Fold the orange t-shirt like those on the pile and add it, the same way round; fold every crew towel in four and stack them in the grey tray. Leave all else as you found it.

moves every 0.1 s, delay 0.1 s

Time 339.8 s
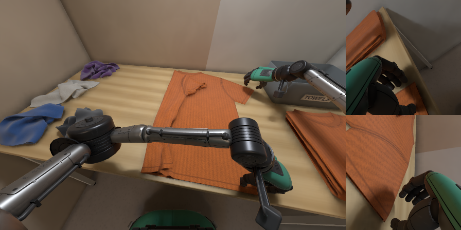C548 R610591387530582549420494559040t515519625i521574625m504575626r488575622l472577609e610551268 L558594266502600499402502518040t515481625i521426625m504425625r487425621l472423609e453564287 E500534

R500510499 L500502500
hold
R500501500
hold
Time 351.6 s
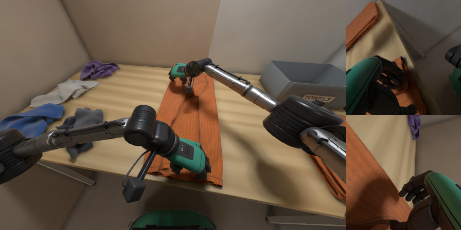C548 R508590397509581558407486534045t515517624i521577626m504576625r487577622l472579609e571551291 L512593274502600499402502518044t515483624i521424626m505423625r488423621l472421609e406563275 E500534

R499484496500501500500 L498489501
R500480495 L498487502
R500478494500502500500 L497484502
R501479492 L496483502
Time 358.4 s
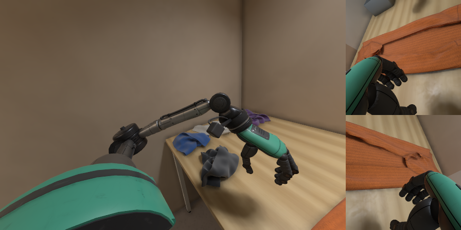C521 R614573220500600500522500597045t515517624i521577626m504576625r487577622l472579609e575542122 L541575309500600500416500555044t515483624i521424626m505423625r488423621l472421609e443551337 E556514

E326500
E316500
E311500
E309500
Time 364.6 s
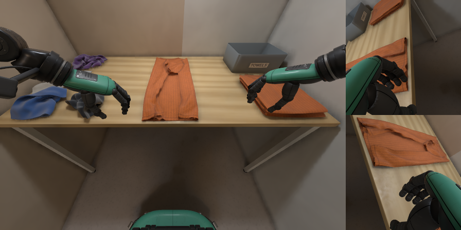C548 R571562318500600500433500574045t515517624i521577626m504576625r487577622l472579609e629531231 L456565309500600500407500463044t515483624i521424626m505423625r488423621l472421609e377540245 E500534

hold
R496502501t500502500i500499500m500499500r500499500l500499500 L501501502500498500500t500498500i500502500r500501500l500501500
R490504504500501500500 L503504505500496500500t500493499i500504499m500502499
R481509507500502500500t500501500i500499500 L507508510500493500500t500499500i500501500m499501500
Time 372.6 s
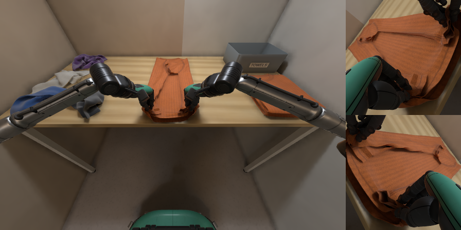C548 R519587339498600503448496585000t515538625i522553627m501552625r487549623l472549609e605552273 L475587337501600503450504413000t513457624i522447626m501448626r487453622l473451609e393555267 E500534

R501498500
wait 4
R500500499
hold
hold
hold
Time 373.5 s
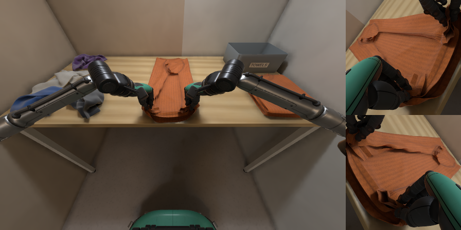C548 R519586339498600503448496585000t515538625i522553627m501552625r487549623l472549609e605552273 L475586337501600503450504413000t513457624i522447626m501448626r487453622l473451609e393555267 E500534

R500498499 L500498499
R500496498 L499495498
R501491496 L499491497
R501487495 L498487495
R502482493 L498482493
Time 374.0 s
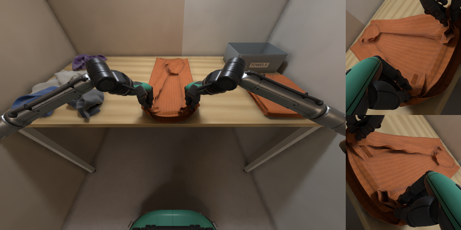C548 R519584338498600503448497585000t515538625i522553627m501552625r487549623l472549609e605551273 L475584336501600503450504413000t513457624i522447626m501448626r487453622l473451609e393554266 E500534

R502478491 L497478492
R503474489 L497474490
R503472488 L497471488
R502470488 L498471487
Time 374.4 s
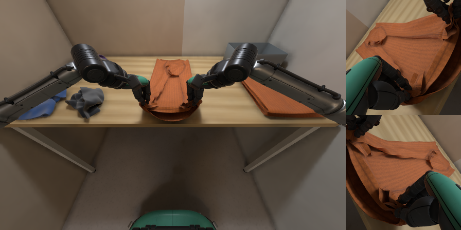C548 R520574334498600503448496585000t515538625i522553627m501552625r487549623l472549609e607549273 L473574333502600504450504413000t513457624i522447626m501448626r487453622l473451609e391552266 E500534

R502471487 L498471487
R502470486e503486500 L498471487
R502471486e503485500 L498470487
R501470486 L499470486
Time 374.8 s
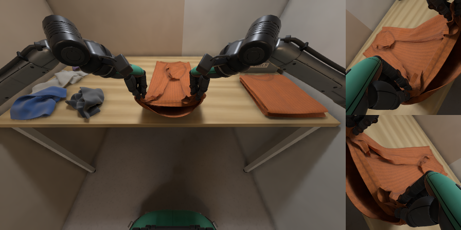C548 R521563329498600504448496585000t515538625i522553627m501552625r487549623l472549609e608544273 L473563327501600504450504413000t513457624i522447626m501447626r487453622l473451609e390548266 E500534

R500471486 L500471486
R500471486 L500471485e499486503
R500472485 L500471485
R500471484 L499471485499500500500
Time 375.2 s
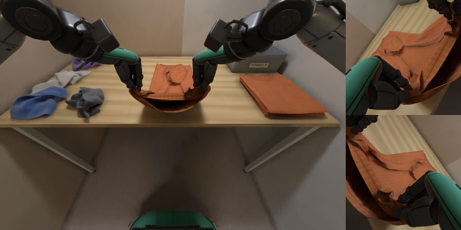C548 R521551323498600503448496585000t515538625i522553627m501552625r487549623l472549609e608539274 L472551322501600504450504413000t513457624i522447626m501447626r487453622l473451609e390542267 E500534

R500471484 L500471485
R501472484 L500472484
R501473484 L500473484
R500474485 L500474485
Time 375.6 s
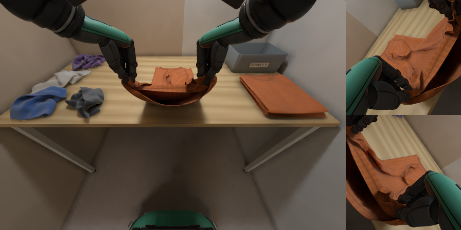C548 R522539317498600503448496585000t515538625i522553627m501552625r487549623l472549609e607534275 L472539315501600503450503413000t513457624i522447626m501447626r487453622l473451609e391537269 E500534

R500477487 L501477487
R500482489 L501481489
R501486491e500489499 L500486492
R501490494e500492499 L500490494
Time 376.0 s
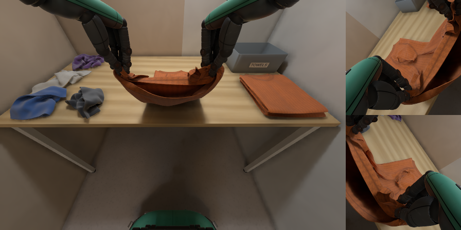C548 R522531312498600503448496585000t515538625i522553627m501552625r487549623l472549609e606530276 L472530310501600503450503413000t513457624i522447626m501447626r487453622l473451609e392533271 E500534

R500493496 L500494496
L500497498
L500499500500500499500
hold
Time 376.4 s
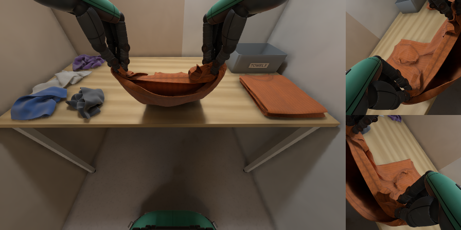C548 R522529311499600503448497585000t515538625i522553627m501552625r487549623l472549609e606528276 L472529309501600503450503413000t513457624i522447626m501447626r487453622l473451609e393532272 E500534

hold
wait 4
R500502501 L500503501
R500506502 L500506503
R500509503 L500509505
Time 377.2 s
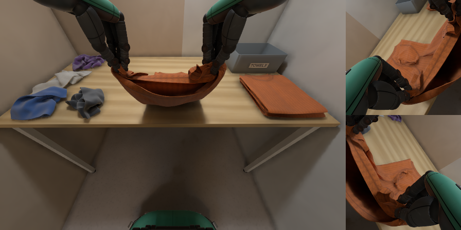C548 R522529311499600503448496585000t515538625i522553627m501552625r487549623l472549609e606528276 L472529310502600503450504413000t513457624i522447626m501447626r487453622l473451609e392532271 E500534

R501511504 L499510505
R501510503 L499510505
R500508502 L500508504
R499504501 L500505502
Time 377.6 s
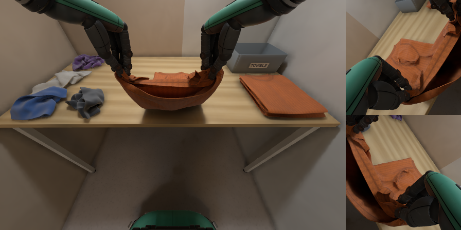C548 R522533312499600503448497585000t515538625i522553627m501552625r487549623l472549609e607530275 L472533311502600503450504413000t513457624i522447626m501447626r487453622l473451609e392534270 E500534

hold
R500500500
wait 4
B501500500
B504500500
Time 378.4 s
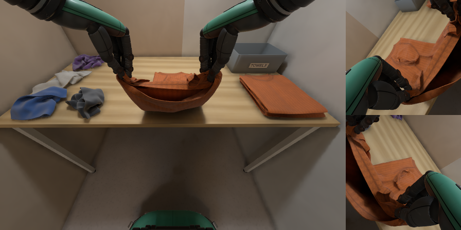C548 R522535313499600503448497585000t515538625i522553627m501552625r487549623l472549609e607531275 L472535312502600503450504413000t513457624i522447626m501447626r487453622l473451609e391535270 E500534

B510499500
B516499500
B522498500
B526498499
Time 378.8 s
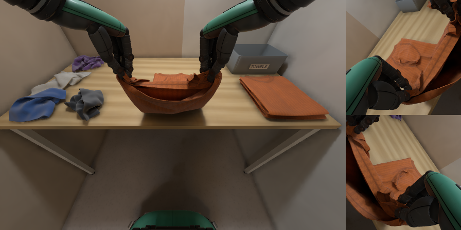C548 R522534313499600504448496585000t515538625i522553627m501552625r487549623l472549609e607531277 L472534312502600503450504413000t513457624i522447626m501447626r487453622l473451609e392535272 E500534

B531497499
B534497499
B537497500
B539497500
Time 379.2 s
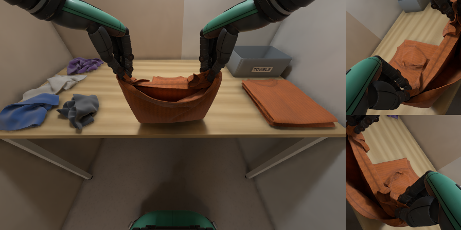C548 R522535313499600503448496585000t515538625i522553627m501552625r487549623l472549609e607531276 L472535312502600503450504413000t513457624i522447626m501447626r487453622l473451609e391535270 E500534

B541497499
B541497499
B540497499
B539497500
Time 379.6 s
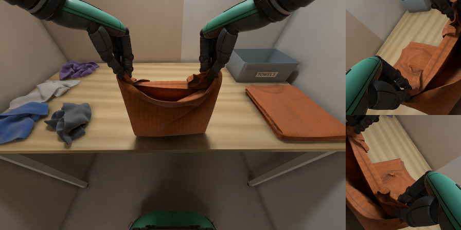C548 R522535313499600503448497585000t515538625i522553627m501552625r487549623l472549609e607531277 L472535312502600503450504413000t513457624i522447626m501447626r487453622l473451609e392535272 E500534

B537497500
B534497500
B529497499
B525498499
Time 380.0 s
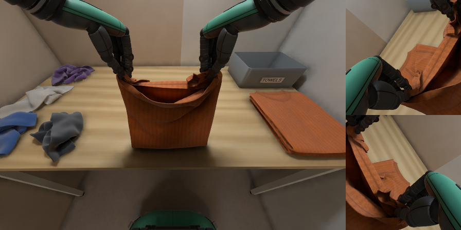C548 R522535313499600503448497585000t515538625i522553627m501552625r487549623l472549609e607531275 L472535312502600503450503413000t513457624i522447626m501447626r487453622l473451609e391535270 E500534

B520499500
B514499500
B508499500
hold
